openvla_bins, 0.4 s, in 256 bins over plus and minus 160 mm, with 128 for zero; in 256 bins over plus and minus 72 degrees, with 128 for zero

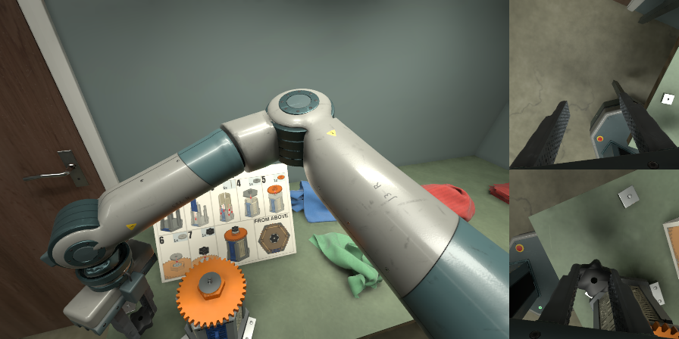R -225 301 432, 0 84 55, 28 -52 80, 38. L -563 182 374, 0 84 54, 72 -37 58, 70. Base. Camera 625, 0 -84 -54

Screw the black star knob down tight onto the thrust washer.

166 67 107 127 122 125 56 128 128 128 128 128 128 139 128 128 128
